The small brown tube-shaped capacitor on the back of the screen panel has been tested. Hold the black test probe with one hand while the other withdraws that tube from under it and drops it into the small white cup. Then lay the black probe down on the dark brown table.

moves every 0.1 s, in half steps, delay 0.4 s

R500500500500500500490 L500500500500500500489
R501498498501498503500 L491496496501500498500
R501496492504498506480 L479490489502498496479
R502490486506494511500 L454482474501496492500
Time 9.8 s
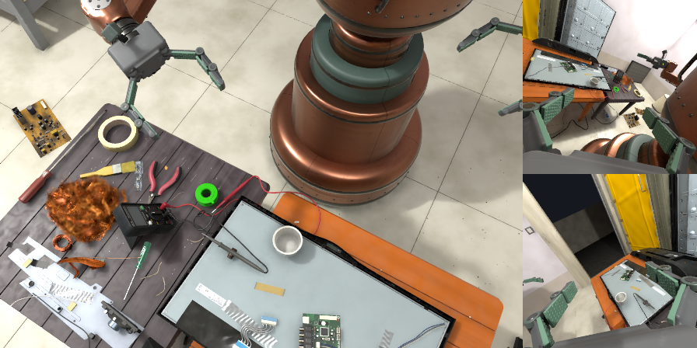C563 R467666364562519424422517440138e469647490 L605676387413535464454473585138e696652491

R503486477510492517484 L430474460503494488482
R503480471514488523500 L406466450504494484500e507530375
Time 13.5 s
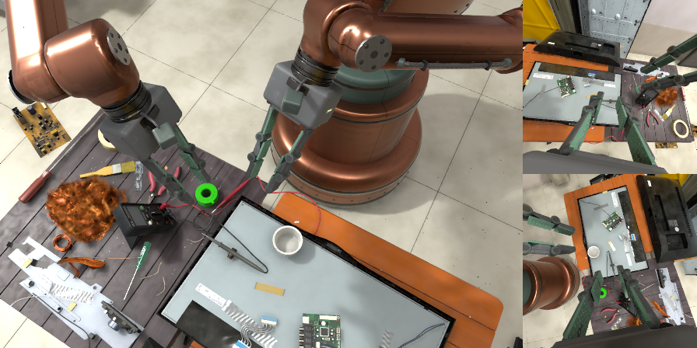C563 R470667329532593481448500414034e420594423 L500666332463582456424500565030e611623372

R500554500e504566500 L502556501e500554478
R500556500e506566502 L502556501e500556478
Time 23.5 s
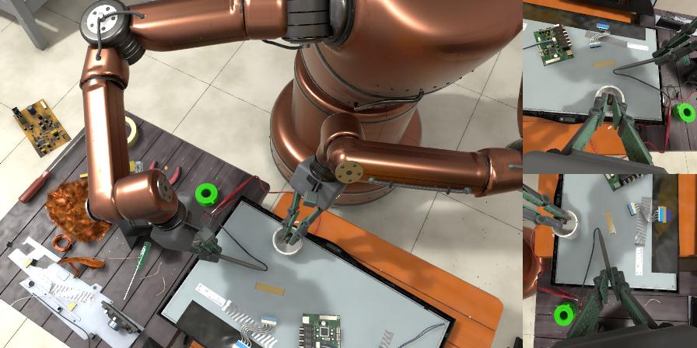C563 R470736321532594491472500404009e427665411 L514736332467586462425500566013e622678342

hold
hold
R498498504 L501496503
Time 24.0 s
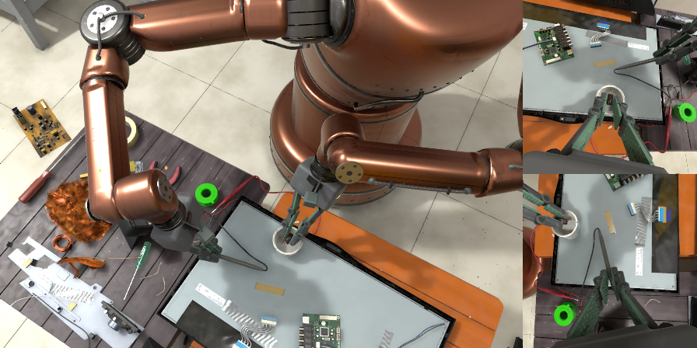C563 R470736321532594491472500404009e427665411 L514736331467586462425500566021e622678342

R468492551500508496500 L522442516
R454488574499510493500 L536422524500500500529
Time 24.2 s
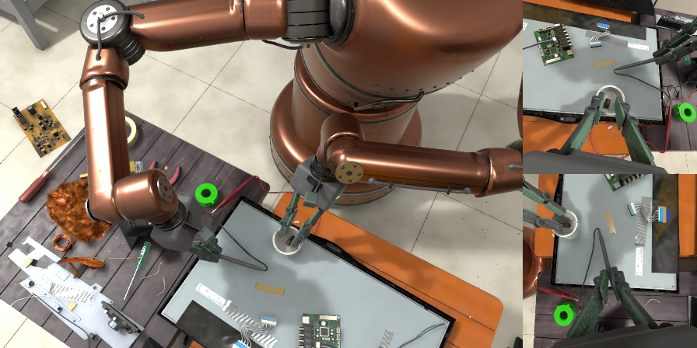C563 R470736321532594491472500404009e427665411 L514736331467586462425500566024e622678342

R443488593497514492500 L559410531
R435486607497514492500 L574406535500498500535
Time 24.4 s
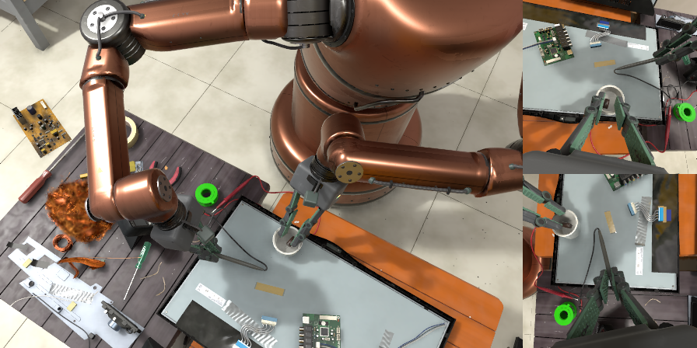C563 R470736322532594491472500404009e427665412 L514735332467586462425500566024e622678342

R434490615497516492500 L581412539
R436494621497516492500 L579422535500500500525
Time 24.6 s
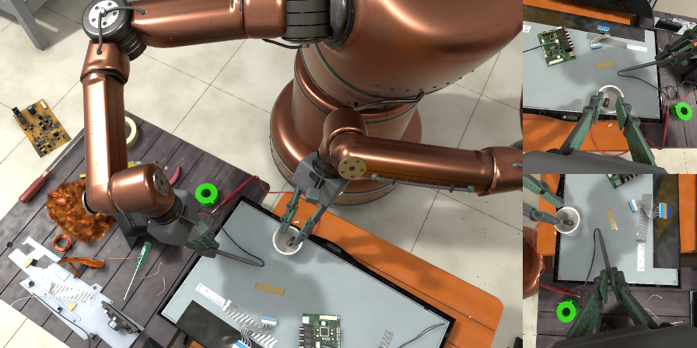C563 R467735326533594489470500405009e428666420 L516730333467586462425500566035e624674341

R442502623498516490500 L564438529
R447508625498516490500 L547456522501500498500
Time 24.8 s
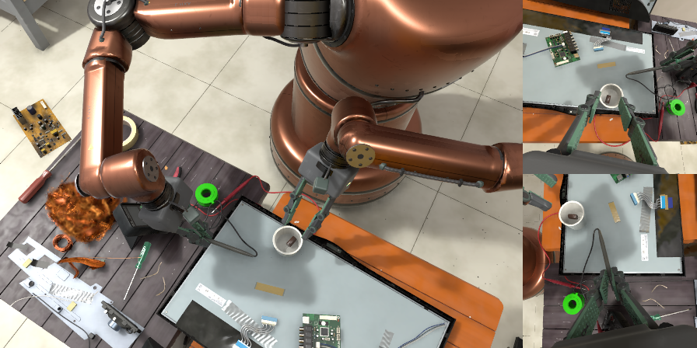C563 R463734334535593487466499406009e430667432 L521723335467586462425500566050e629671339

R451514627497516492500 L530474512
R455518628497516492500 L515486506
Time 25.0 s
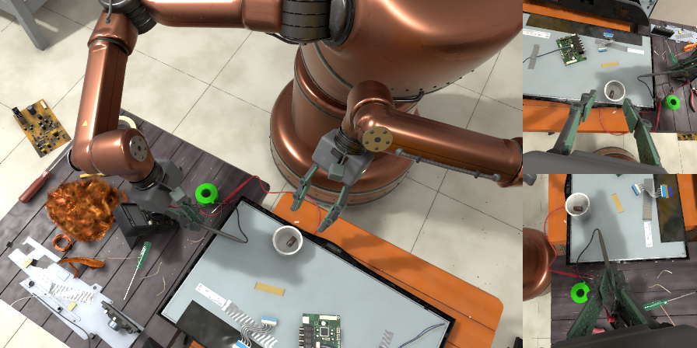C563 R457733343536592484462499408009e434667443 L527715338466586462424500566068e634668338

R455520628497514492500
R457520627497514492500
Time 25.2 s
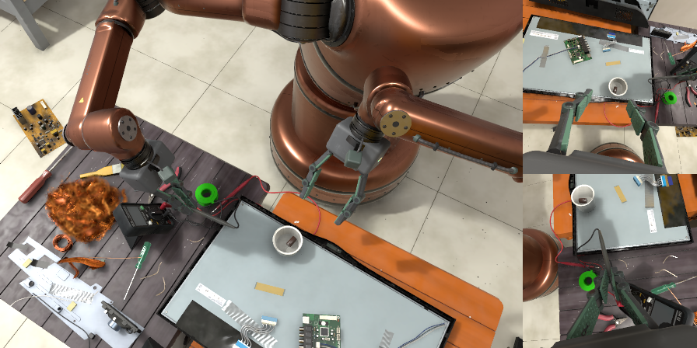C563 R454733351537591482459499409009e437667449 L532711340466586462425500566080e636667338

R458522626497514492500
R460524620497514492500
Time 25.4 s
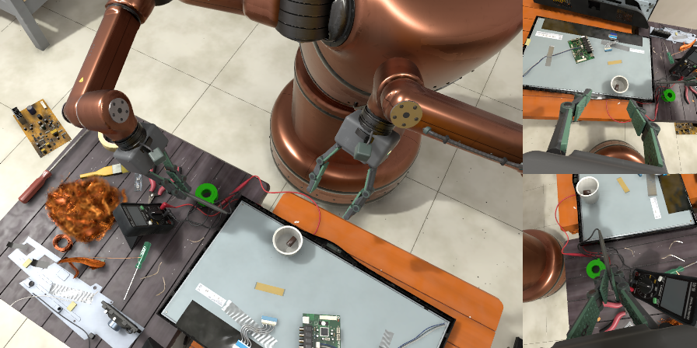C563 R449735364539590479454499411009e446668464 L535709341466586462425500566080e638665337

R468536597499512493500
R478552569
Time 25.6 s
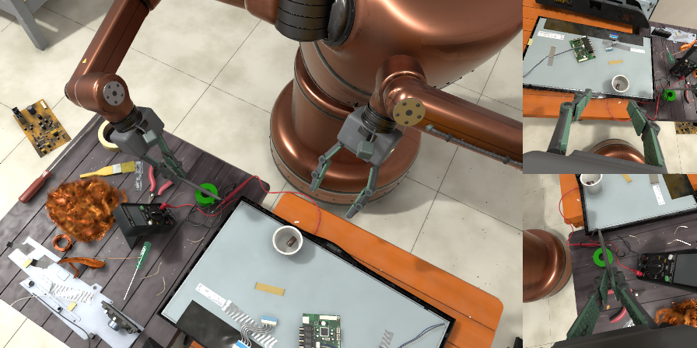C563 R447736371540589477451499413009e449668468 L535708341467586462425500566080e638665337

R489560537501504498500
R495558517
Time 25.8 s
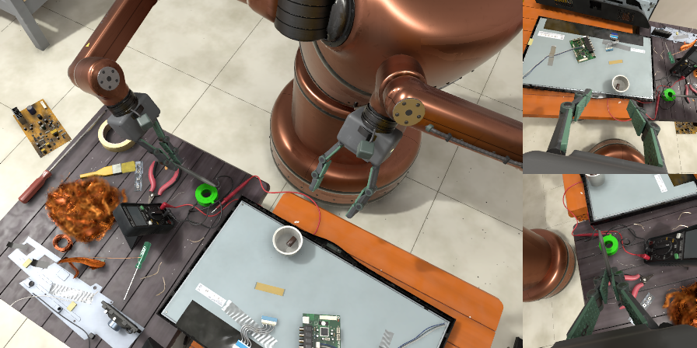C563 R443738382541588474447499415009e456668475 L535708341467586462425500566080e638665337

R500550506
R499540502500500500514
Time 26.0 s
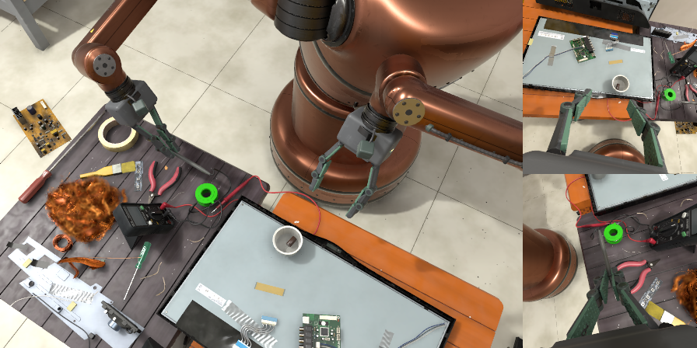C563 R440741392542586471443500418009e463669481 L535708342467586462425500566080e638665337

hold
R500512500
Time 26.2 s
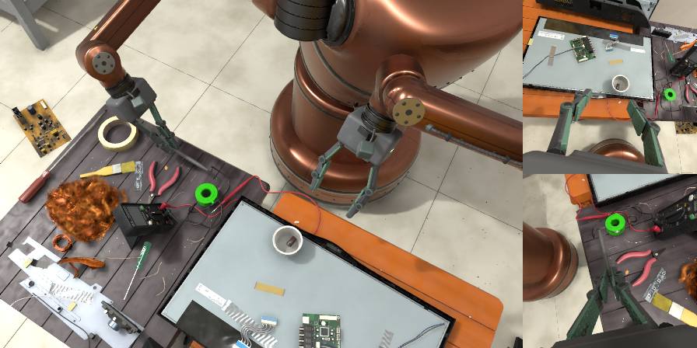C563 R439746395542586471443500418009e464671481 L535708341467586462425500566080e638665337

hold
hold
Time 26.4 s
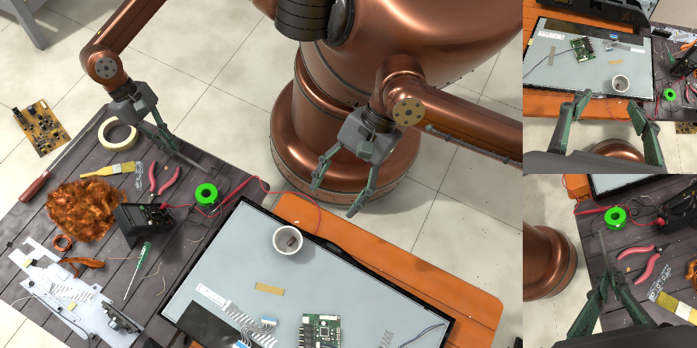C563 R439749395542586471443500418009e464672481 L535708341467586462425500566080e638665337

hold
hold
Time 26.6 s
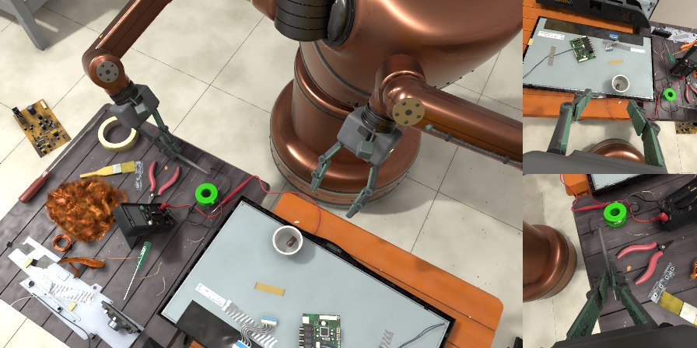C563 R439752395543586471443500418016e464674480 L535708341467586462425500566080e638665337

hold
R497490503
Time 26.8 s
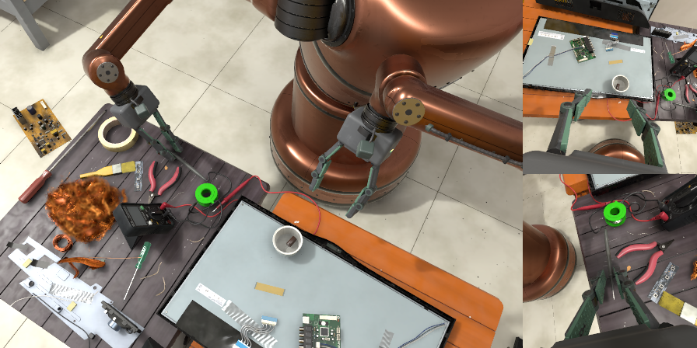C563 R439752395543586470443500418023e464674480 L535708342467586462425500566080e638665337

R491474505502500501507
R485446511
